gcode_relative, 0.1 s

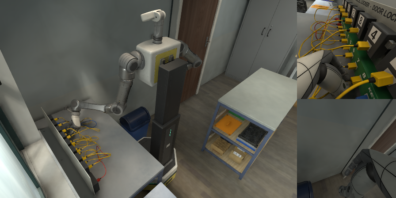R 328 -322 128, 13 11 -99, 64 -77 0, 17, tips 15 27 134, 16 75 135, 7 46 80, -11 43 71. L 303 667 50, 17 65 -74, 97 3 24, 0, tips 17 -40 134, 18 -59 134, 7 -47 80, -11 -44 71. Base. Camera -790 914 1146, 56 -57 -61, -69 -72 4

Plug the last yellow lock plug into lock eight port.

T1 G91 G1 X0.0 Y-0.4 Z-0.1 A0.0 B0.0 C0.0 S17.4
T2 G91 G1 X-0.1 Y3.3 Z-0.1
T2 M100 (thumb) 0.7 -7.9 -2.3
T2 M100 (index) 1.2 7.2 -2.6
T2 M100 (middle) 0.0 -0.4 -1.2
